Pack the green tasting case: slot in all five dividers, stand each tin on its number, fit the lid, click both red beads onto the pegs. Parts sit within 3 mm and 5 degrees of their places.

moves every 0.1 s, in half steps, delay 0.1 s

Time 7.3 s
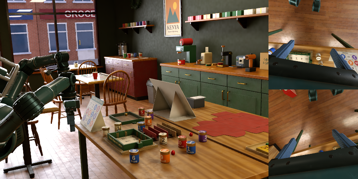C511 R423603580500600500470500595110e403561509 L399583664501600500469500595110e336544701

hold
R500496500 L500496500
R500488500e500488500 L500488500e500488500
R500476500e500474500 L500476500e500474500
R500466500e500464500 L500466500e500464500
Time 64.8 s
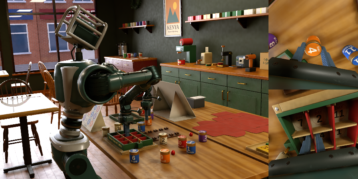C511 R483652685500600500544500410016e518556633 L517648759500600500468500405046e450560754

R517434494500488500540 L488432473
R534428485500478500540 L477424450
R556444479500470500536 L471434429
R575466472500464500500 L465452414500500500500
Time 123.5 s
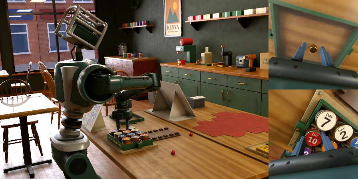C511 R477647690501600501595499468045e518564633 L478651802500600500547500412043e422562765

L500500500500500500460
L500500500500500500462
hold
hold
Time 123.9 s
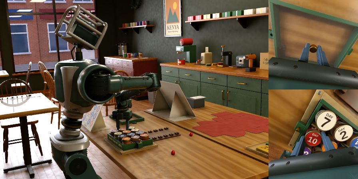C511 R477647690501600501595499468052e518564633 L478651801500600500547500412022e422562765

hold
hold
hold
R500478500 L499478496
R506458499500500500481 L500454488
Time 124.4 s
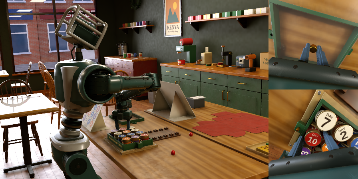C511 R477647690501600501595499468059e518564633 L478651801500600500547500411021e421562765

R528458500502504500500 L503436463
R555470501504506499500 L506434435e462458503
R583484503508510497500 L507442412e462464503
R603490505510516497500 L507456400e468472500
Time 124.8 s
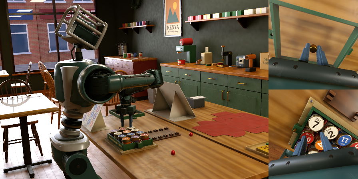C511 R485639690501600503594500465040e521560629 L479638791500600501547500412021e415555766

R612494506511518494500e528488452 L506468392
R612496506511518494500 L508474390
R612498506511516494500 L506480390
R612500506511516494500 L506484390
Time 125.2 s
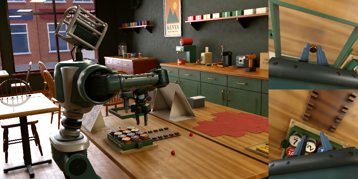C511 R510638691506599510588500453040e527558619 L480632768500600501547500412021e410551766

R612500506511518493500 L508486390
R612500506511518493500 L508490390
R614498505511518493500 L506492390e542484495
R614498505509516493500 L508494390
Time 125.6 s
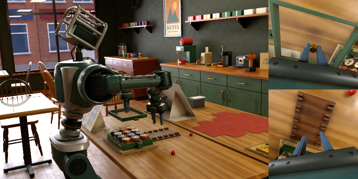C511 R531637692512598517582500443040e530559611 L481629747500600500547500412021e413549766

R613500503509516493500 L508494390
R611502504511518491500 L506498390
R611506504511518491500 L506498390500502500500
R612510506509516491500 L506498390e587490469
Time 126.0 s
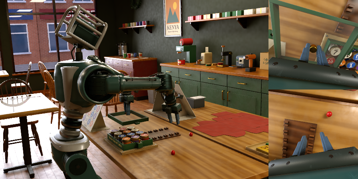C511 R559637692521595522573500432040e530562610 L483629721500600500547500412021e426547764

R603522505507516493500 L508498390e590490462
R587530505507512493500 L508498390e589496456
R553536503505506495500 L506498390e588500448
R521534503 L506498392e587502440
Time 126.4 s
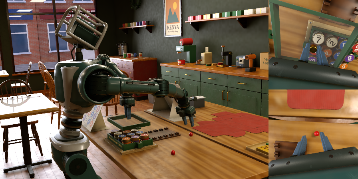C511 R579643692527593525566501425040e527569616 L485629696500600501546501411021e445545756

R502526504500502498500 L506498394e584504433
R500516502 L506500402e572506436
R500510500 L503506429e552508449
L505510461
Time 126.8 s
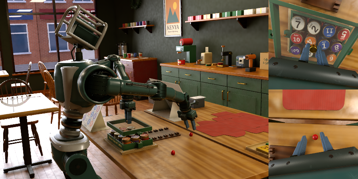C511 R581647692528593524565500424040e524574620 L486629676500600501546501411021e463546742

R498500502 L502512486
L499512496
L500510500
L500506500
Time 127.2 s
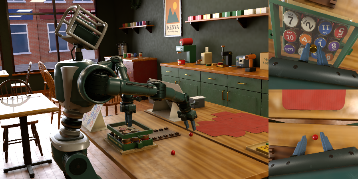C511 R581648693528593524565500424040e524574620 L486632671500600500546500411021e467548738

L500502500
L500500500
hold
hold
R500514498 L498502500
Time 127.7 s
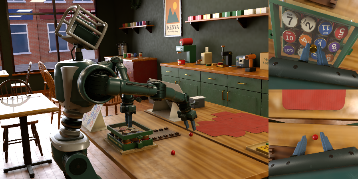C511 R581648693528593524565500424040e524574620 L486633671500600500546500411021e468549737

R499530494 L498506500500502500500
R497538494500498500500 L498508500
R497536494 L500510500
R499528496 L498512500
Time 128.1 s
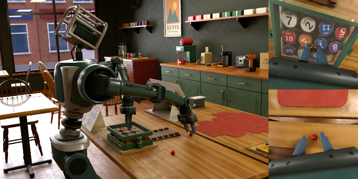C511 R580654692528593525566500425040e523577621 L486634671500600500545500411021e468550737

R500518498 L498514500
R500508500 L498516500
L500518500
L500514500
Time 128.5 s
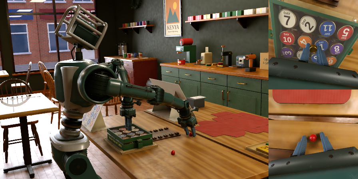C511 R580657691528593525566500425040e521580622 L486638671500600500545500411021e468552737

L500508500
L500504500
hold
hold
L500498500
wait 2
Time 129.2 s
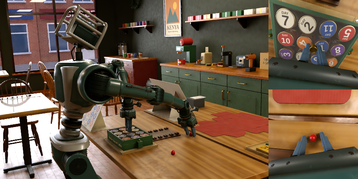C511 R580657691528593525566500425040e521580622 L486640671500600500545500411021e468553737

hold
R500500500500500500460 L500500500500500500513
hold
hold
hold
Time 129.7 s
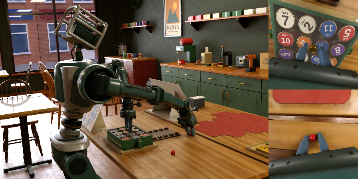C511 R580657691528593525566500425024e521580622 L486640671500600500545500411034e468553737

hold
hold
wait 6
R498480500500498500500 L500482500
R490456501500494500500 L499460506
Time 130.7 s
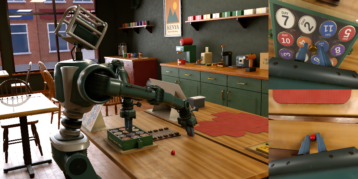C511 R580657691528593525566500425020e521580622 L486640671500600500545500411034e468553737

R470436500500482500500 L497438527
R446430501500472500500 L492430547
R424436504500466500500 L489440570
R410450506500464502500 L487458588500502502500
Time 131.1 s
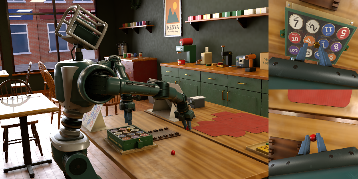C511 R574645692526593528575500434020e528571612 L485628676501600500545500411034e462546743

R402464507500464502500 L486472597e409482564
R400470507500464500500 L487480599e406488556
R398478505500464500500 L487488599e404496551
R398484505500464502500 L487492601500502500500e403504543
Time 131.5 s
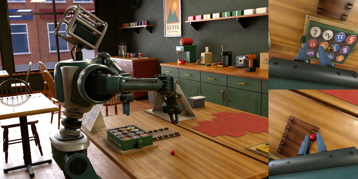C511 R556637693518593533588500453020e532563604 L482621694500600500544500410034e443542756

R396490505500464502500 L485496601e406508534
R396490505500464500500 L485498601e413510525
R396494505500464500500 L487500603
R396496505500464500500 L487502601
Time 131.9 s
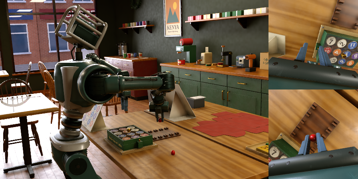C511 R531634695508593537598500481020e532560603 L479619719500600499544499410034e423543764

R396498503500464502500 L488504592
R396498503500464502500 L490504578
R396500503500464500500e490498534 L492510549
R398500503500466500500e489492538 L497518523
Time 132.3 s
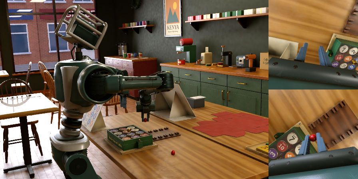C511 R509633696497593538600500508020e531560606 L476620739500600499544499410034e409547766

R398500503500466500500e485498542 L501518506
R400500503500466500500 L500514502e506496499
R406500504500470500500 Le504494499
R416502503500476500500
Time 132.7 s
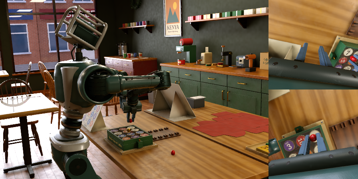C511 R486633697488593535594499534020e528560615 L476623742500600500544500410034e408548766

R446510501
R476516501500496502500
R492518499 L502500498500502500500
R498516500
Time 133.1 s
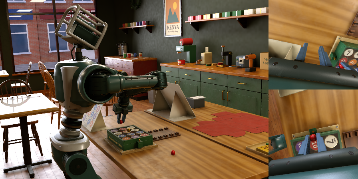C511 R474635698484593534590499544020e525562622 L476624742500600500544500410034e408548766

L500500500500500500500
hold
hold
hold
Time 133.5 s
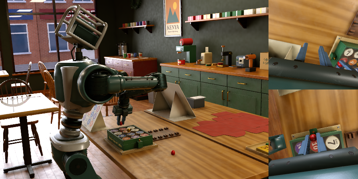C511 R473637698484593534590500544020e525563622 L476624742500600500543500410034e408548766

R500502502
R499502504
R495502507
R495502509
R497504508498502500500
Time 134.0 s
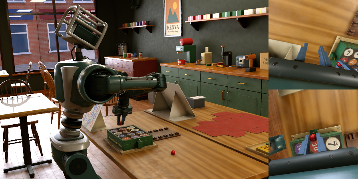C511 R473638699484593534590500544020e525563623 L476624742500600500543500410034e408548766

R497504508
R495502509
R495502509
R497504506
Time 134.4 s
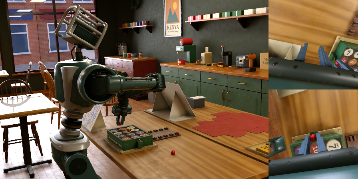C511 R472638701484593533590500543020e523564625 L476624742500600500543500410034e408548766

R499508504
R500510500
R500510500
R500510500
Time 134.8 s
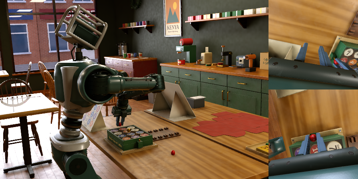C511 R472640701484593533590500543020e523565626 L476624742500600500543500410034e408548766

R500510500
R500510500
R500510500
R500510500
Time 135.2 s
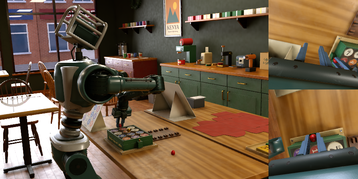C511 R472642701484593533590500544020e523566626 L476624742500600500543500410034e408548766

R500512500
R500512500
R500510500
R500510500
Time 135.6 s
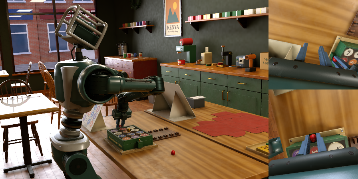C511 R472644701484593533590500544020e522568626 L476624742500600500543500410034e408548766

R500514500
R500520500
R500524500
R500526500
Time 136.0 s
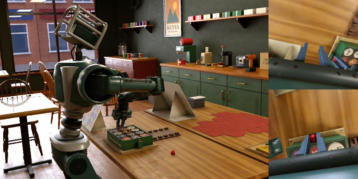C511 R472644701484593534590500544020e522568626 L476623741500600500543500410034e408548766

R500502502500500500500
R500502500498500500500
R500502502
hold
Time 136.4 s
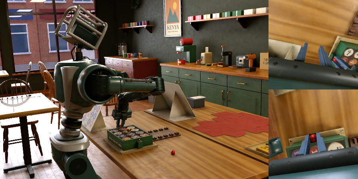C511 R472644701484593534590500544020e523568625 L476624742500600500543500410034e408548766

hold
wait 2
R498504500500500498500
R498508500
R498512500
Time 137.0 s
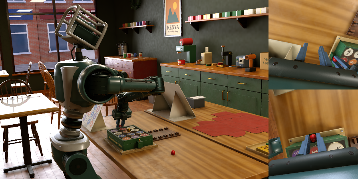C511 R472644701484593534590500544020e522568626 L476624741500600500543500410034e408548766

R498516500
R498520500
R498526500
R498530500
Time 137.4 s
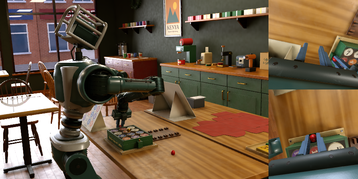C511 R472644701484593535590499544020e522568626 L476623741500600500543500410034e408548766

R498534500
hold
hold
R498516500
R498504500
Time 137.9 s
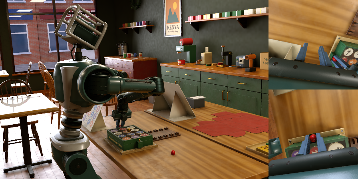C511 R472645701484592535590499544020e522569625 L476623741500600500543500410034e408548766

R498500500
hold
R498500502498502500500
hold
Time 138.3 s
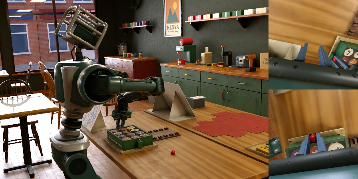C511 R472645701485593534590499544020e522569626 L476624742500600500543500410034e408548766

hold
R498498500
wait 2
R498500500
R498502500500500500510
hold
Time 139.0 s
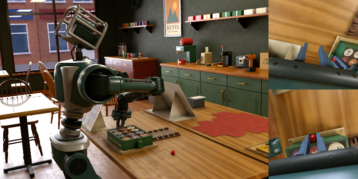C511 R472645701485593534590499543020e522568626 L476624742500600500543500410034e408548766

hold
hold
hold
hold
R502482500
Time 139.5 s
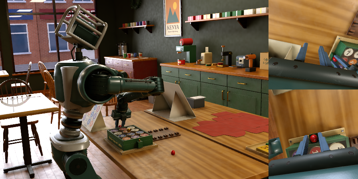C511 R471645701485593534590499543030e522569626 L476624742500600500543500410034e408548766

R506462499498500500510
R523456489
R545464474496500499500
R572478460494500497500
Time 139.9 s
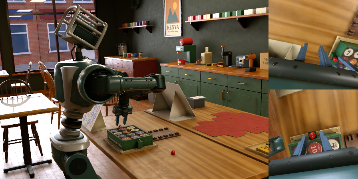C511 R474639701485593533590499543038e524565624 L476624742500600500543500410034e408548766

R589490452491498495500
R596498447489500495500e526478438
R596500445489500495500e522478439
R591502442491500495500
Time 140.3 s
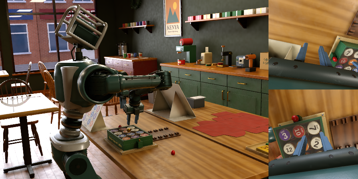C511 R494635689488596526590500543040e530559612 L476624742500600500543500410034e408548766

R589502438491500495500
R584502433489500495500
R581500427489500493500
R576500420489500493500
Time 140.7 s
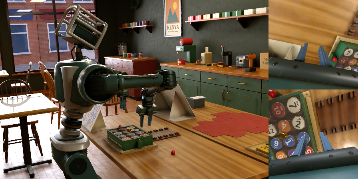C511 R513635675491598519590500543040e533557597 L476624742500600500543500410034e408548766

R570500416489500495500e503484429
R563502413489500495500e499482430
R559502410489500493500
R554500404489500495500
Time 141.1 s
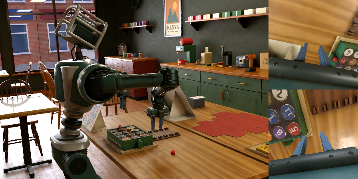C511 R527636656495599512590500543040e534553581 L476624742500600500543500410034e408548766

R550498403489500495500
R548506401489500495500
R544512406491500495500e482494436
R538528418491500495500
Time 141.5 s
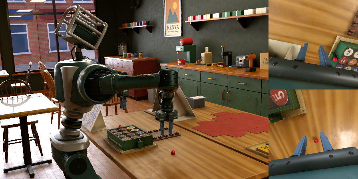C511 R538636634498600504590500543040e531552565 L476624742500600500543500410034e408548766

R528544438491500495500
R516546466
R507536489
R502526500
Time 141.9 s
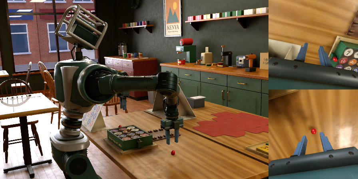C511 R543644623500600500590500543040e529554558 L476624742500600500543500410034e408548766

R500518500
hold
R500502500
hold
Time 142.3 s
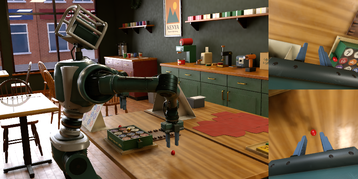C511 R543648623501600500590500543040e529556559 L476624742500600500543500410034e408548766

hold
R500516500
R500530498
R502538498502500502500
R502538498
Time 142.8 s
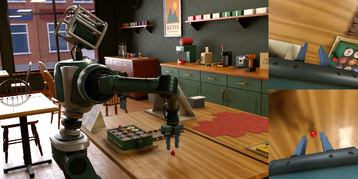C511 R543652622501600500590500543040e530558559 L476624742500600500543500410034e408548766

R502530498
R500518500500498500500
R500508500
hold
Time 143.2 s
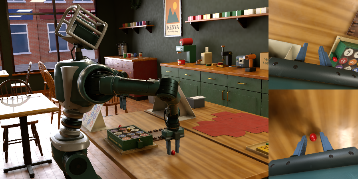C511 R544657622500600500590500544040e530561560 L476624742500600500543500410034e408548766

hold
R500500500500500500460
hold
hold
hold
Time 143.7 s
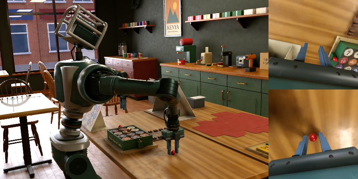C511 R544658622500600500590500544029e530561561 L476624742500600500543500410034e408548766

hold
hold
hold
hold
R500480500
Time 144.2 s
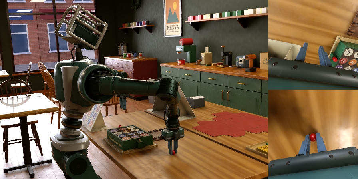C511 R544658622500600500590500544019e530561561 L476624742500600500543500410034e408548766

R496456501
R484430504e496462484 Le498500500
R471416512
R450422519
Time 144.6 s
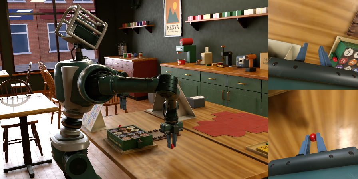C511 R541646623500600501590500544019e529557558 L476624742500600500543500410034e408548766

R431438525
R417458531498500500500
R410472536
R406486536
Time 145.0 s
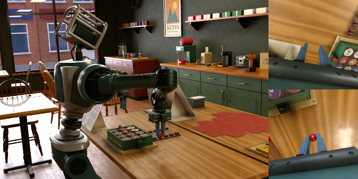C511 R526634629500600500590500544019e529551559 L476624742500600500543500410034e408548766

R408496534e516494558
R413502531
R425504528
R452512518
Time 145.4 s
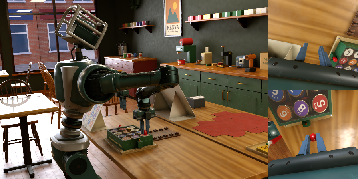C511 R507633637501600500590499544019e532550571 L476624742500600500543500410034e408548766

R481518509
R496518501
R500514500
R500508500
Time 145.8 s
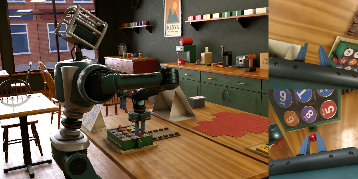C511 R502637639500600500590499544019e534552577 L476624742500600500543500410034e408548766

hold
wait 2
R499502504
R497504508
R497504508500502502500
